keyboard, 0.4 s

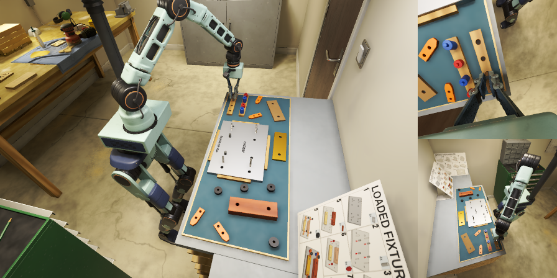R 77 726 1034, -1 100 0, -97 -1 26, 10. Base. Camera 786, -6 72 69, 100 8 0

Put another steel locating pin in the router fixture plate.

> d7 r40 s57 x10
